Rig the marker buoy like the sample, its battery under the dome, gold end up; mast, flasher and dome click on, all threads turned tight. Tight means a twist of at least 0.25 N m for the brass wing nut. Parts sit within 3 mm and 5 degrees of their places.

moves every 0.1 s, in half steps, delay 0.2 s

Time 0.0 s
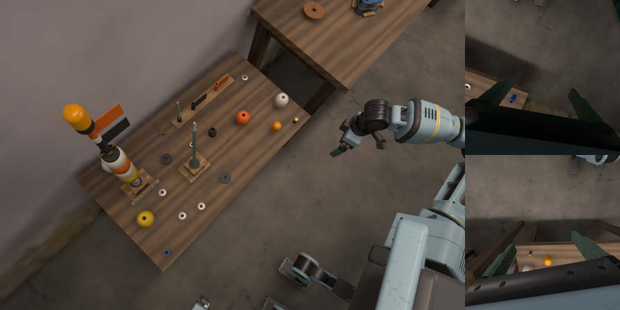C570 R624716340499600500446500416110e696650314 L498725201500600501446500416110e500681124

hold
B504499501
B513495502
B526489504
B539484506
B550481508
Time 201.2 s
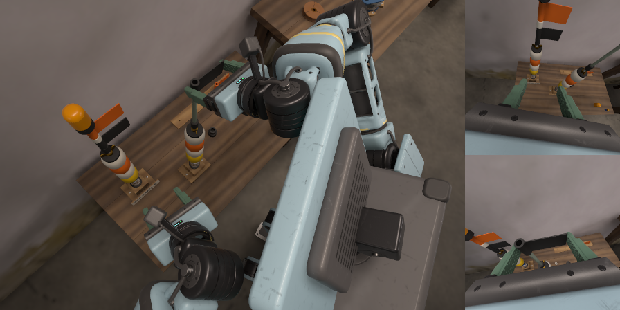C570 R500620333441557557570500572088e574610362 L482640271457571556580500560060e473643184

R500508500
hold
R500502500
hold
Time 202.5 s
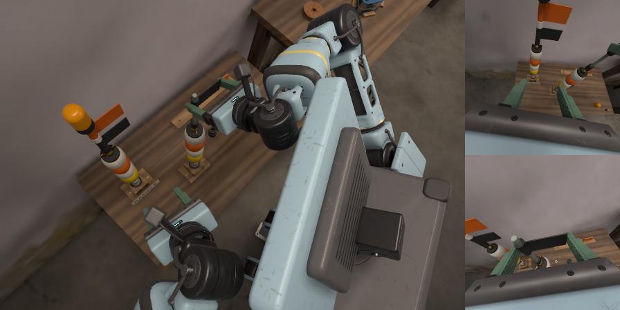C570 R500639333441558557570500572088e572617366 L482639271457571556580500560060e473643184

R502538500
R502526500500500500518
R500514500
hold
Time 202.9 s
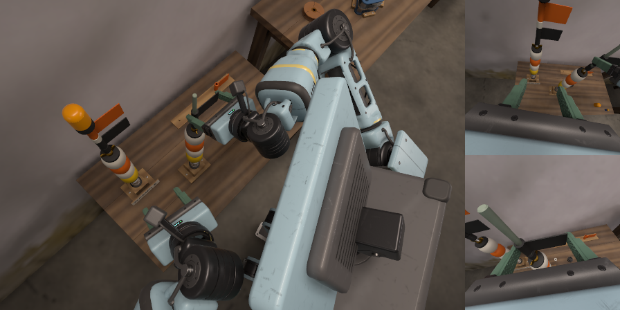C570 R500651333441558557570500572088e570623368 L482640271457571556580500560060e473643184

hold
hold
hold
R517494483
R536498467e497482490
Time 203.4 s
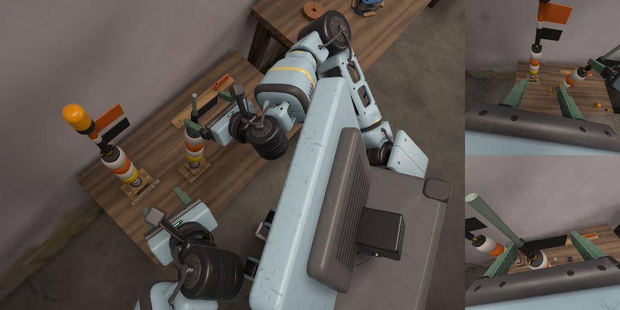C570 R500653333441558557570500572106e570624369 L482640271457571556580500560060e473643184

R538532467e497478486
R532576478e489500491
R523600490498502500500e480514493
R516608497498502500460e478520496
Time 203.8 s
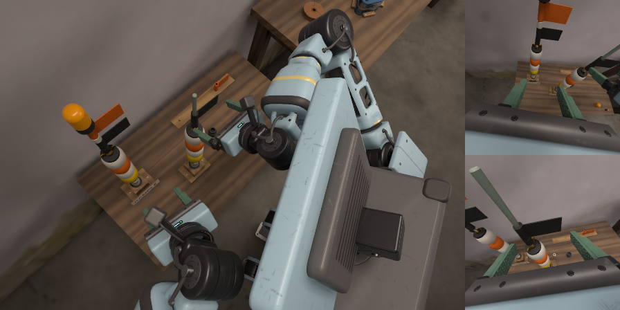C570 R506657327441557557570500572106e569621367 L482639271457571556580500560060e473644184

R512608507500502500460e478534502
R509608515500500500460e481544507
R500604526500492500460e501544520
R493598536500484500464
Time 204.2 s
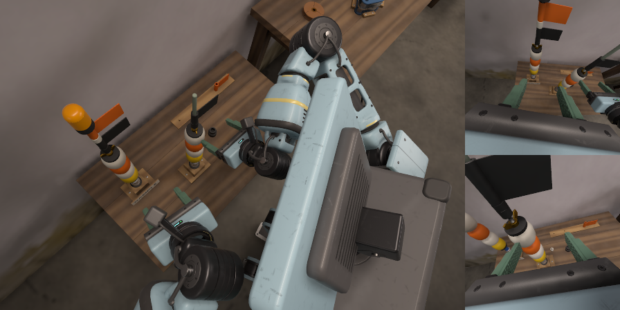C570 R509680328442557558571500571079e565626366 L482640271457571556580500560060e473644184

R484590549498474500500
R476580560498468498500
R469572570500466500500
R465566570500466500500e591556551
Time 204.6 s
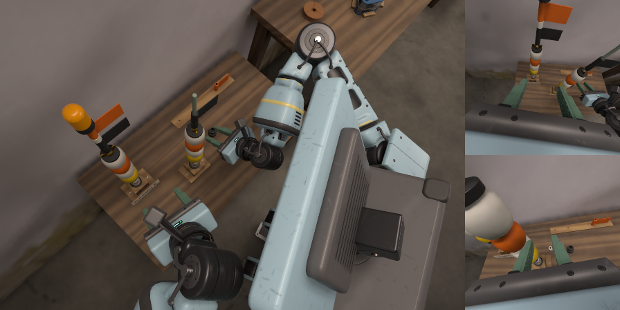C570 R507701337435558549560501580036e569637372 L481640271457571556580500560060e473644184

R466572560500464500500e584568538
R469580546500466500500e566574527
R472590530500478502500e527572510
R477600518e488566495
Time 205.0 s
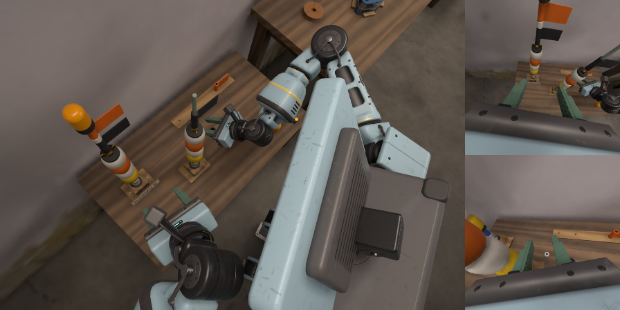C570 R500717350425558531538500592036e586648383 L482639271457571556580500560060e473644184

R480604503
R483604491
R487596483
R491580481
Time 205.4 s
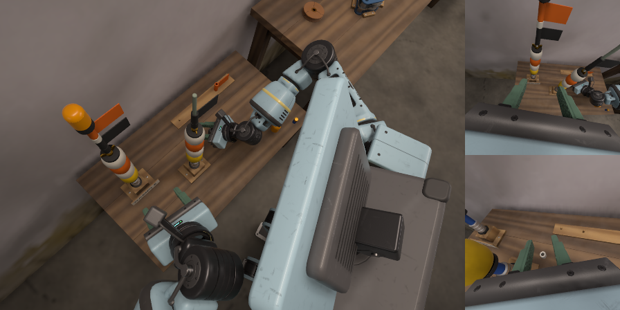C570 R496738353423558526532500595036e587663382 L481640271457571556580500560060e473644184

R495554486
R499532492
R498516496
R498510496
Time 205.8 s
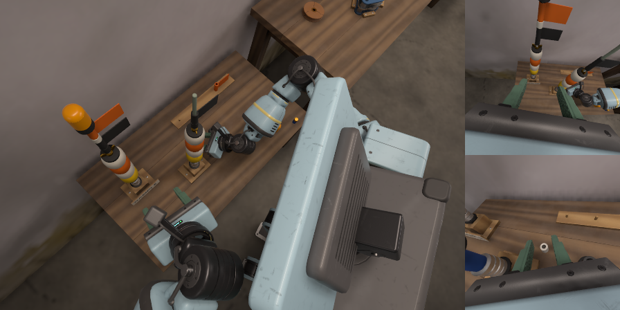C570 R494753350422557526532500595036e580675378 L482640271457571556580500560060e473644184

hold
R500502500
hold
hold
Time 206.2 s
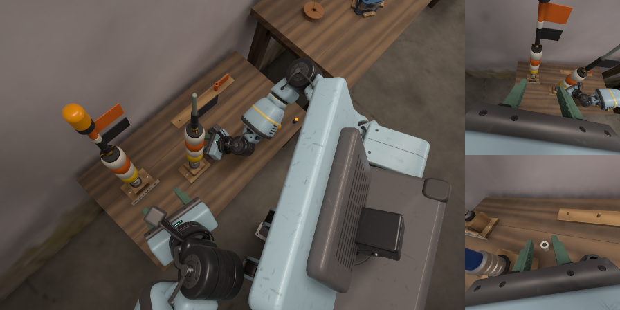C570 R494755349422557526532500595036e580677377 L482640271457571556580500560060e473644184

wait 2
Re512514501
Re524526502
Re528532500
Re528532498
R500500500
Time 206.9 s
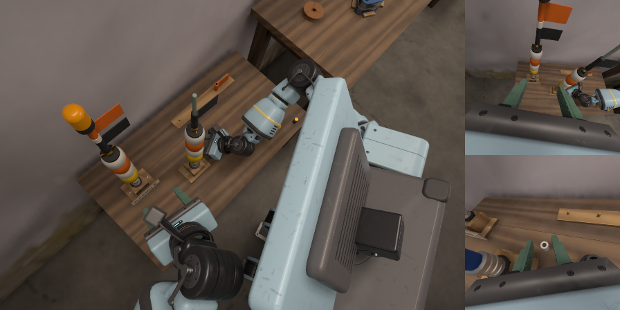C570 R494756349423558526532500595036e582679377 L482640271457571556580500560060e473644184

Re510512499
hold
hold
hold
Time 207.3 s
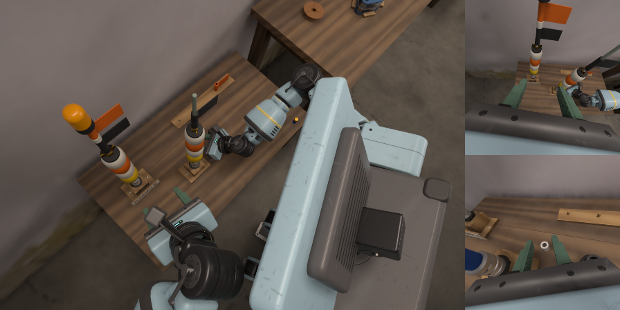C570 R494755349423557526532500595036e586684377 L482640271457571556580500560060e473643184

R494512502
R488528501
R486540501
R484544503
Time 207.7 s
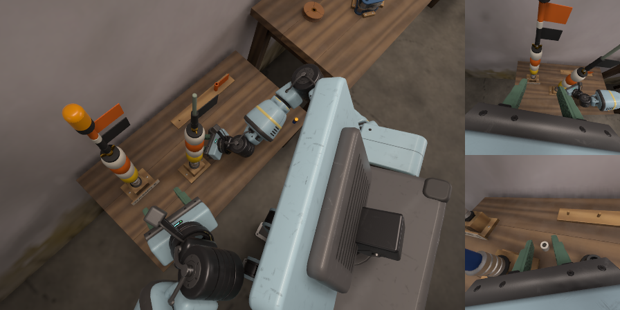C570 R494756349423557526532500595036e586685377 L482640271457571556580500560060e473643184

R488538503
R492528501
R496514502
hold
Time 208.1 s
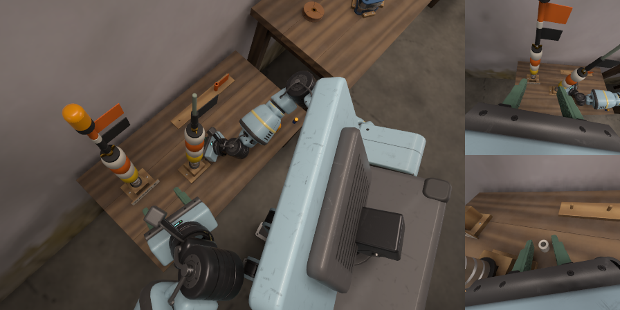C570 R491764350423558526532500595036e583690373 L482640271457571556580500560060e473643184

hold
R502502500500500500479
hold
R500500500
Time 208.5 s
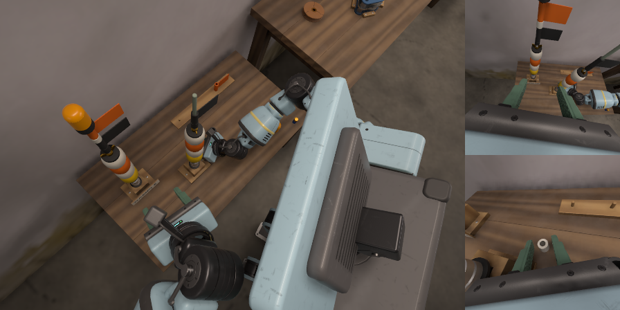C570 R490767350423557526532500595035e583691373 L482640271457571556580500560060e473643184

hold
hold
R500500500500500500495
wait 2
R500474502
R502446506500502500500
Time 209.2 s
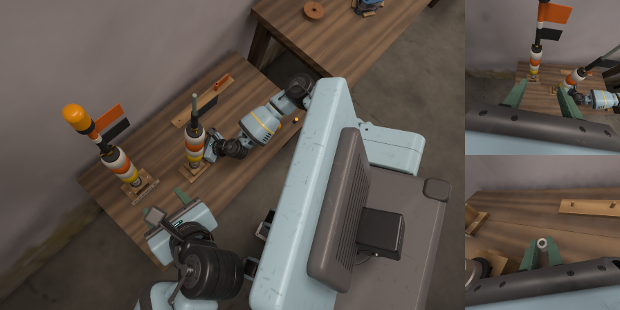C570 R490767350423557526532500595018e583691373 L482640271457571556580500560060e473643184

R509420521500506500500
R513408537500512500500e524442532
R513400545500514500500e526436532
R511400545500514500500e528440528
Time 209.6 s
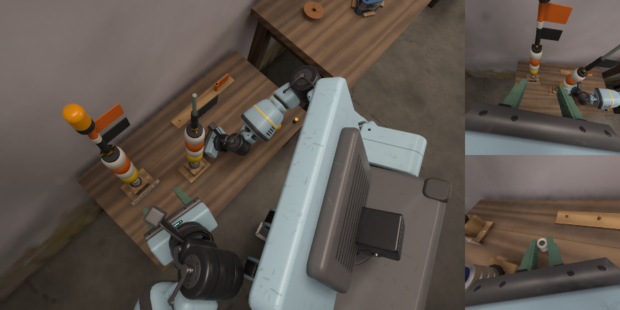C570 R491754353423557529535500594018e585685376 L482640271457571556580500560060e473643184

R509398545502514500500e527444522
R507396545502512500500e527444518
R501396542500512500500
R497396538500512500500
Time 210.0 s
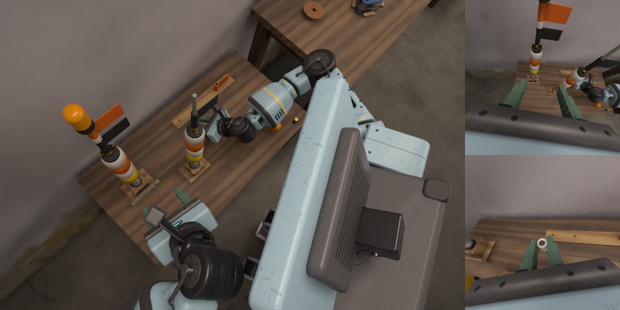C570 R493735361426557536544500590018e591672382 L482640271457571556580500560060e473644184

R494394534500510500500
R490394531500506500500
R484396527
R480394525e500448500
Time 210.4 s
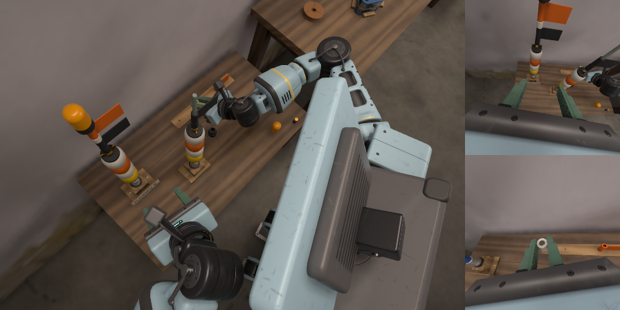C570 R493713370429557542551500586018e596661385 L482640271457571556580500560060e473643184

R476394520
R473394518502498498500
R471396514
R469396510500498500500
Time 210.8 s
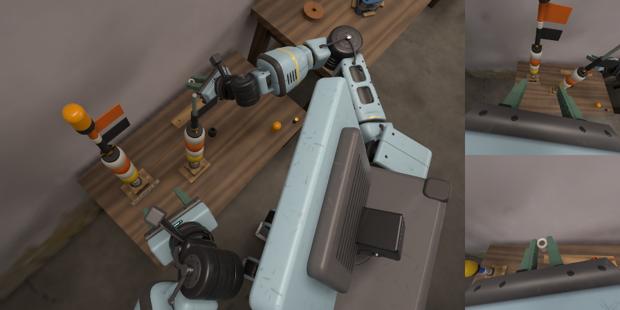C570 R488687375429557542551501586018e597651385 L482640271457571556580500560060e473643184

R472394500
R477394490e477450486
R484394475502498500500e473448482
R489398463502496500500e479450482
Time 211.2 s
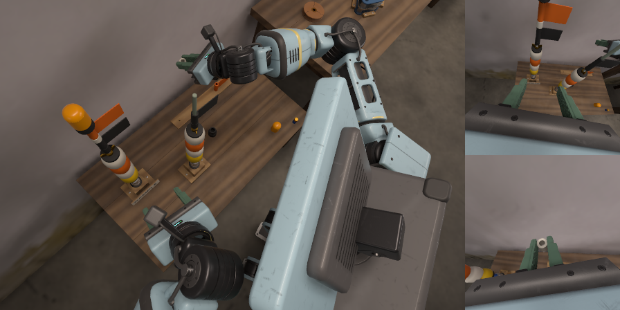C570 R482664376429557541550500587018e592642384 L482640271457571556580500560060e473643184

R496406448500484500500
R501412434500470500500
R509424424500464500500
R514430417500462500500
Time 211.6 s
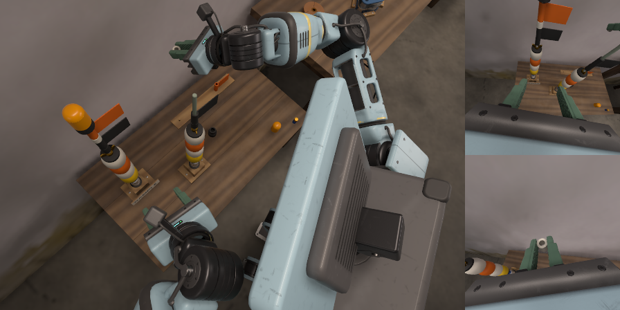C570 R481643367426557535543500590018e588632380 L481639271457571556580500560060e473643184

R519436409500462500500
R521440403500462500500
R525448402498462500500e499476490
R529456404498466498500e499476490
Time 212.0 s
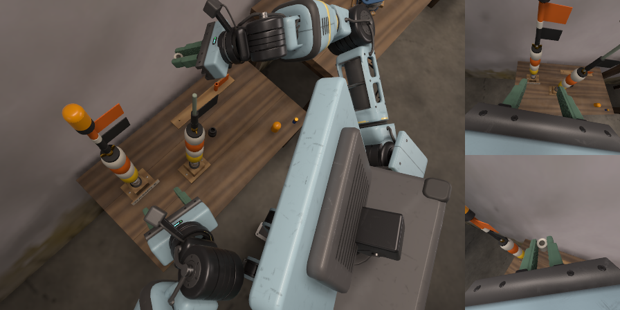C570 R484628348419557513516500599018e589627378 L482640271457571556580500560060e473644184

R523466423500474500500e495480490
R516480447500482500500
R510490471500488500500
R505494484500494500500
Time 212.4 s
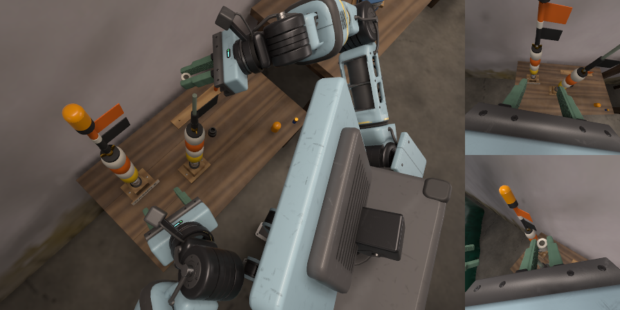C570 R489619330418557495494500600018e588622376 L482639271457571556580500560060e473643184

R503496490500496500500
R503496492
R502498494500498500500
hold
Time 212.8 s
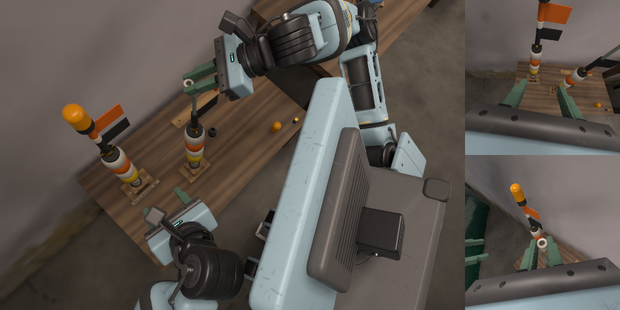C570 R490618327418557491489500599018e588621376 L482640271457571556580500560060e473643184

hold
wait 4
R508506501
R516514499498500498500
R514514499
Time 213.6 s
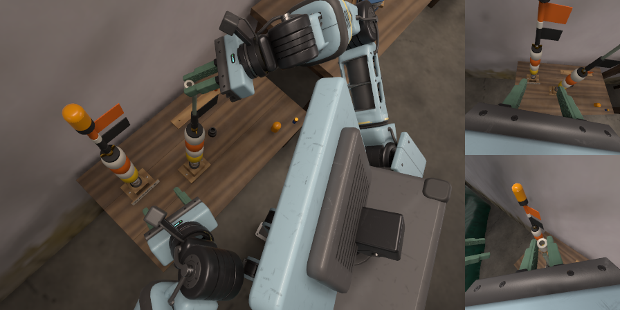C570 R491618326418557490488500599018e588621376 L482640271457571556580500560060e473643184

R508512499
R502512498
R500510500
R500510500
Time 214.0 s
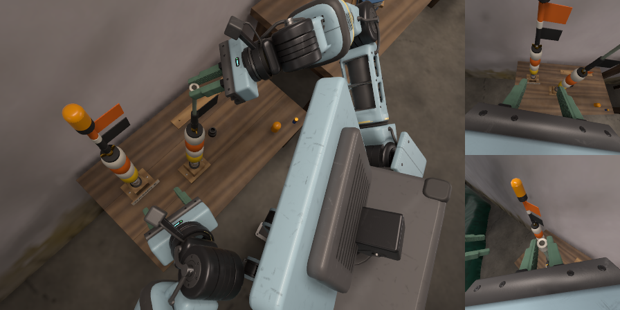C570 R493620326419558490488501599018e589622377 L482640271457571556580500560060e473643184

R500510500
R500510500
R500508502
R500506500
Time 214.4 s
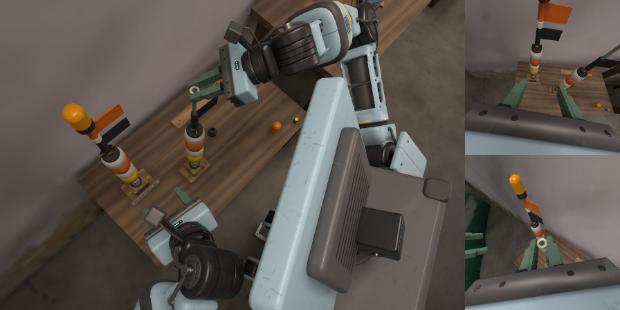C570 R493622326419558490488501599018e590623377 L482640271457571556580500560060e473643184

R500502500
hold
hold
R500516500
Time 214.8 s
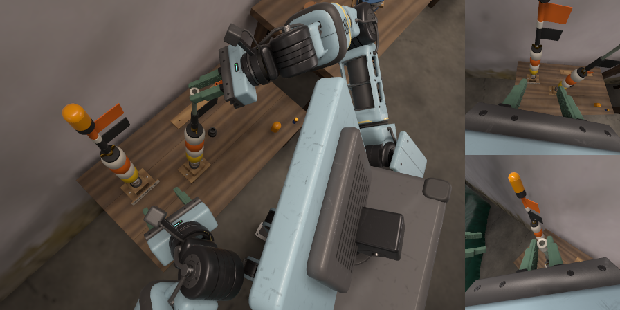C570 R493624326419558490488501599018e590624378 L482640271457571556580500560060e473643184

R500536500
R500556500502500500500e509520511
R500568498e509522511
R500562498
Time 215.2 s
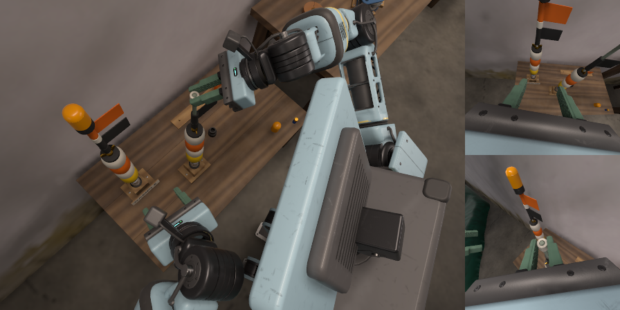C570 R493629326419558490488500599018e590626378 L482640271457571556580500560060e473643184

R500548500500498500500
R500534500
R502524500500500500515
R502512500
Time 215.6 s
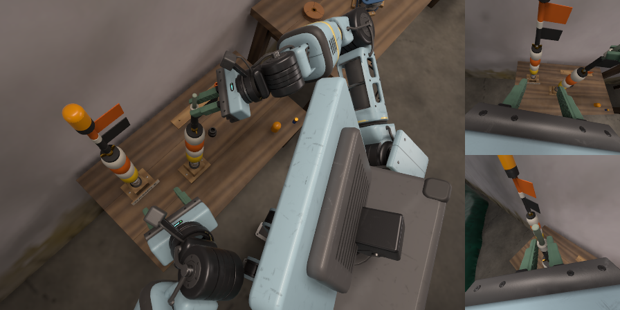C570 R493641326419558490488500599018e592630381 L482640271457571556580500560060e473643184

hold
hold
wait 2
R524494504
R547496511500500500540
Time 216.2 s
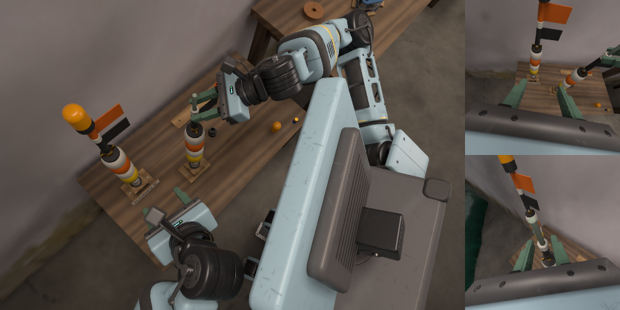C570 R493643326419558490488500599033e592632381 L482640271457571556580500560060e473643184

R552520536500500500540
R540554559500500500540
R527574574500500500540
R519580576500498500540e577550512
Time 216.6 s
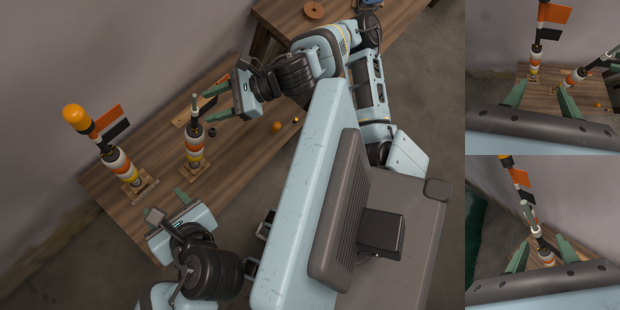C570 R502646331419557491488499599061e600634383 L482639271457571556580500560060e473643184

R517580573e572542505
R517578573
R517578573
R515580573498502498500
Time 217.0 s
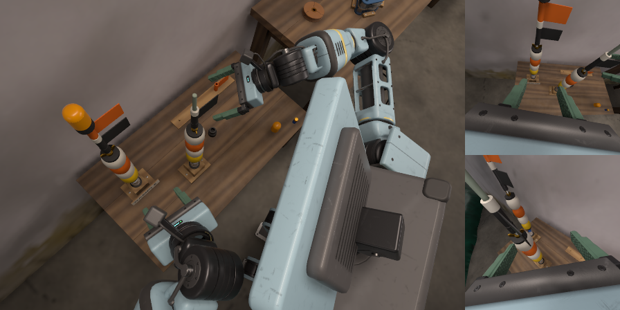C570 R506661345419557490487499599108e616645386 L482640271457571556580500560060e473644184

R513578575498506500500
R513580577500512500500
R510580581500520500500
R510578581500524500500
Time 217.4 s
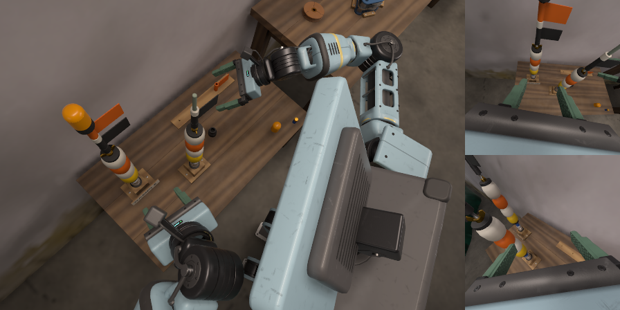C570 R509680363419557492490500600108e627652385 L482640271457571556580500560060e473643184

R508578581500526500500
R506578581500528500500
R506580581500528500500
R508580579500528500500
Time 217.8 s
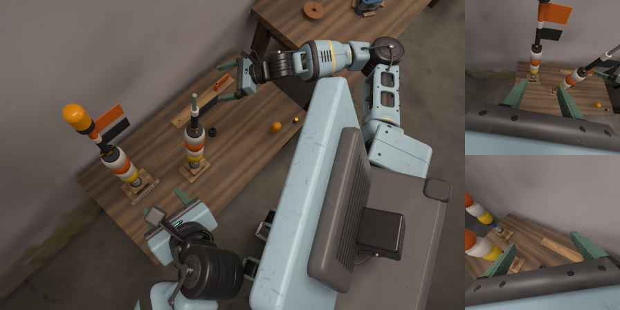C570 R511697380419558507508500600108e632656384 L482640271457571556580500560060e473643184

R511582577500530500500
R513584575500532500500
R515586571500532500500e480522503
R517588567502530502500e476526502
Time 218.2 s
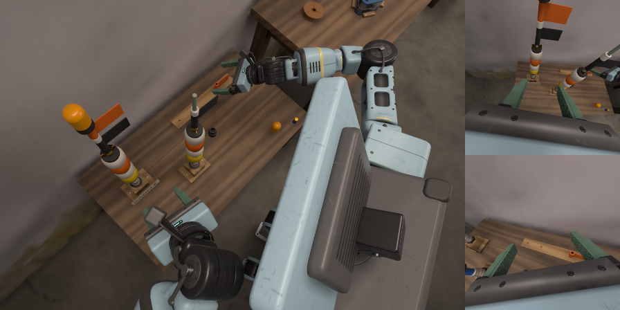C570 R513714397422558524529500596108e630660385 L482640271457571556580500560060e473643184

R520590564502532502500e470532502
R524592562500534500500e470538500
R522584556500532500500
R523580548500530500500
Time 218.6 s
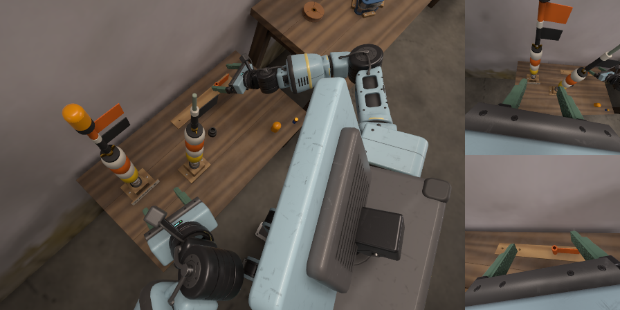C570 R517734412429557541550500586108e625666385 L482640271457571556580500560060e473644184

R518560533500522500500
R513536521500514500500
R509518513500510500500
R506512506500506500500
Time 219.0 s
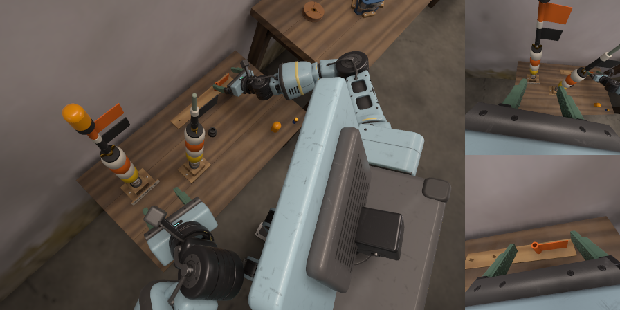C570 R522749421438557554565500576108e619674384 L482640271457571556580500560060e473644184

hold
hold
hold
R500500500
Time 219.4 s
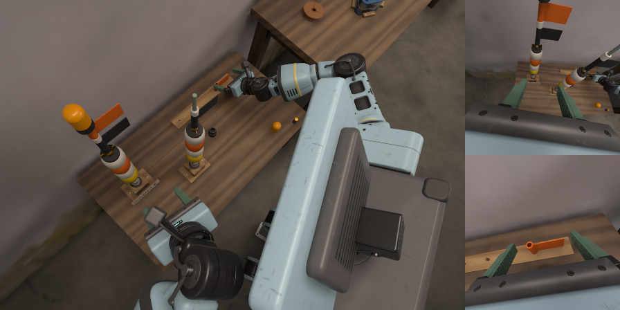C570 R523751422440557556568500573108e618675384 L482640271457571556580500560060e473644184

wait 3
Re496492502
Re486486505
hold
Re490488503
hold
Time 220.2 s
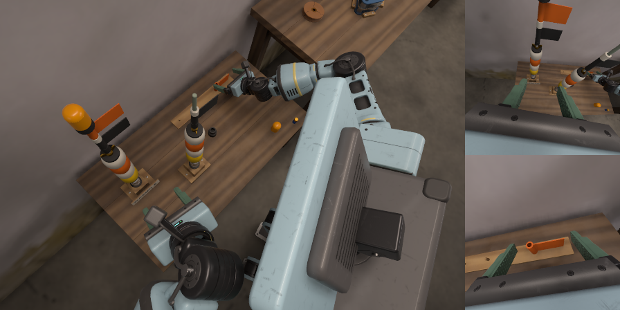C570 R523751422440557556568500573108e617674384 L482640271457571556580500560060e473644184

hold
hold
hold
R493514508
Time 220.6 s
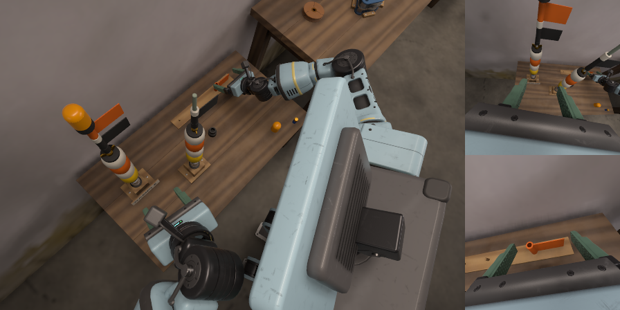C570 R523751422440557556568500573108e616672385 L482640271457571556580500560060e473643184

R489532513500502500500
R487544511
R491548507
R496540506
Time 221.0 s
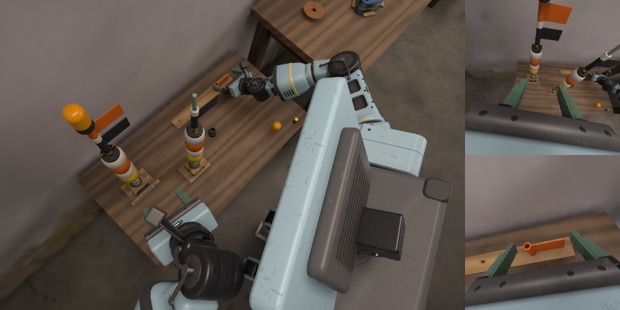C570 R521755424441557556569500573108e613674384 L482640271457571556580500560060e473643184

R498532504
R498518502
hold
hold
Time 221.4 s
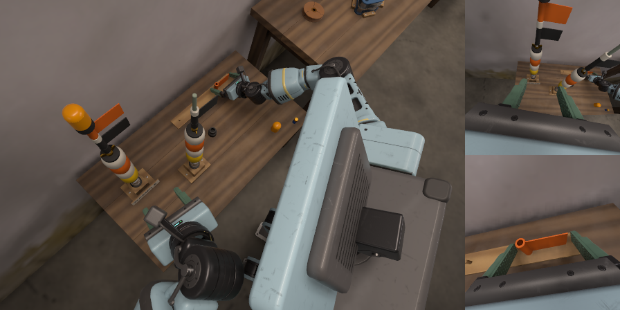C570 R520763425441558556569500573108e609680383 L482640271457571556580500560060e473643184

hold
R500500500500500500477
hold
hold
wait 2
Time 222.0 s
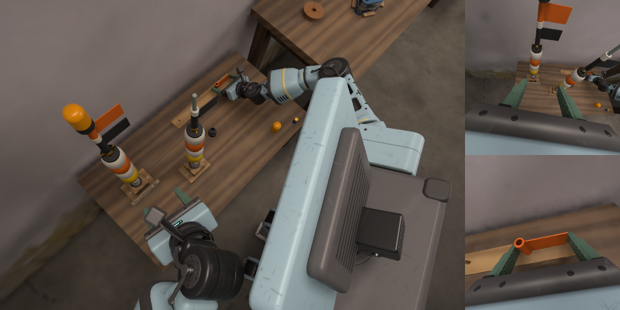C570 R520763425441557556569500573088e609681383 L482640271457571556580500560060e473643184

hold
R500500500500500500496
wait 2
R500474500
R500444498
R497416492
R489402479
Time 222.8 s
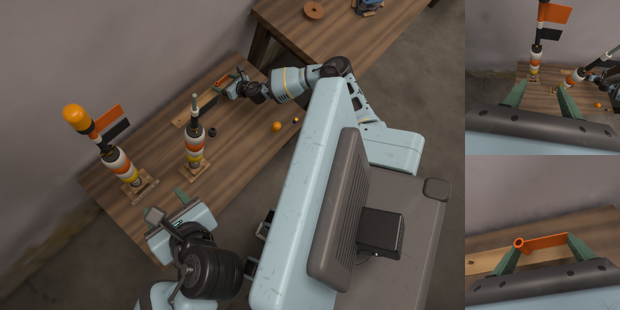C570 R520760425441557556569500573088e609679383 L481640271457571556580500560060e473644184

R484394471e525448510
R480396465e520454507
R479398460e514460505
R479400458e514468503
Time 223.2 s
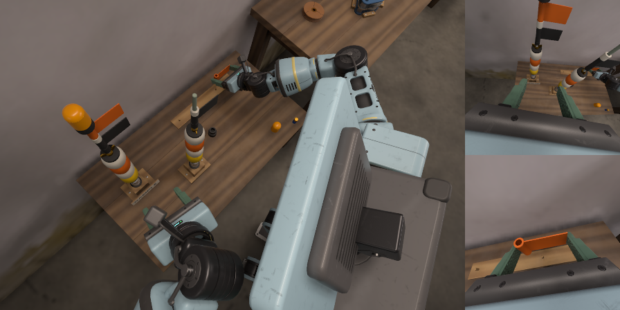C570 R518739420440557556569500573088e615669385 L482639271457571556580500560060e473643184

R479398458e508468503
R481398459
R481398457
R481400457
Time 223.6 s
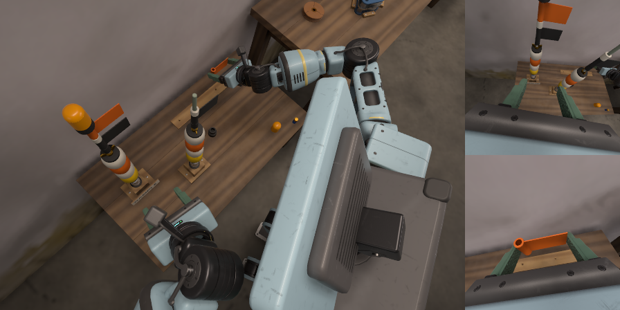C570 R513717411440557556569500573088e618661386 L482640271457571556580500560060e473643184

R481400455
R483400455502500500500
R485402453e476470500
R485402451e472464500
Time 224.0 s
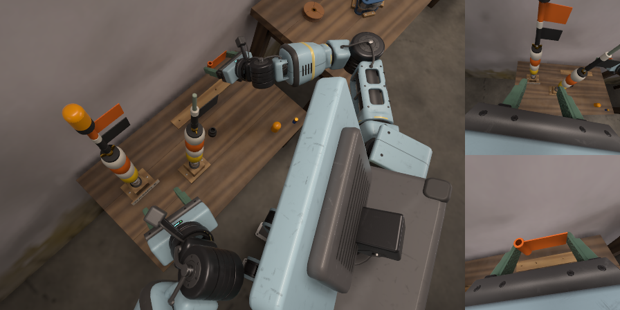C570 R509696401440558556569500573088e617656387 L482640271457571556580500560060e473643184

R486402449e468464500
R488404449e466464496
R490404447500502500500e464458495
R490404443
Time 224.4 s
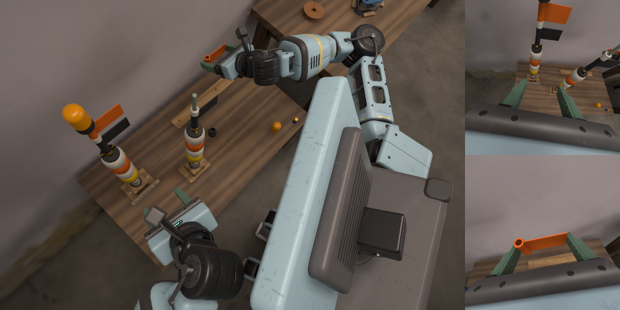C570 R506674390440557556569500573088e612649387 L482640271457571556580500560060e473643184

R492404441
R494408439
R494410437
R495412433
